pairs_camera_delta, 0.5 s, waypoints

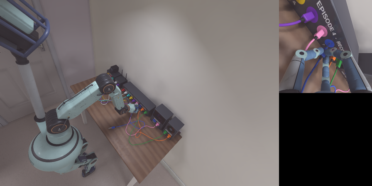R -27 147 1285, 54 5 84, 83 16 -54, 7, tips 0 -14 145, 6 2 142, -11 8 146. Base. Camera 1889, 18 -67 -72

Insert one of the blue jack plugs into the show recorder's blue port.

position x=+21 y=-12 z=+15 grip=-7 thumb thumb_x=-2 thumb_y=+18 thumb_z=-11 index index_x=-5 index_y=-3 index_z=-3 middle middle_x=+19 middle_y=-21 middle_z=-17 | base forward=+0 left=+0 turn_left=+0.0
